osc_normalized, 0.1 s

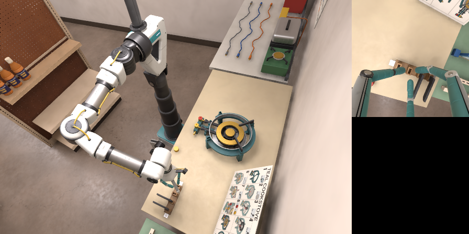R 432 -499 146, 14 -7 -99, -1 -100 7, 26, tips 0 -20 199, 17 10 199, -17 10 199. Base. Camera 724 -667 1222, -41 41 -82, 83 54 -14

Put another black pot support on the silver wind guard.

[-0.050, -0.095, -0.046, 0.016, 0.053, 0.044, 0.70, 0.000, 0.000, 0.000, 0.000, 0.000, 0.000, 0.000, 0.000, 0.000, 0.000, 0.000, 0.000]
